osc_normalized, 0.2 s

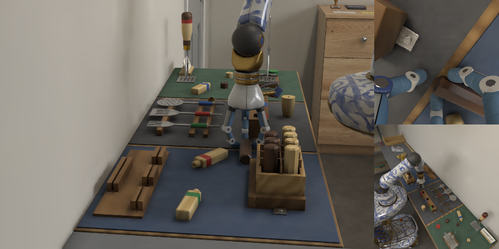R 432 107 19, -1 0 -100, -4 100 0, 33, tips 0 -24 146, 22 13 146, -21 12 147. Base. Camera 411 1467 512, 11 -94 -32, -99 -12 0

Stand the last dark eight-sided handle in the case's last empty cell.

[0.000, 0.000, 0.000, 0.000, 0.000, 0.000, 0.78, 0.000, 0.011, 0.005, -0.007, -0.004, 0.000, 0.010, 0.002, 0.005, 0.000, 0.000, 0.000]
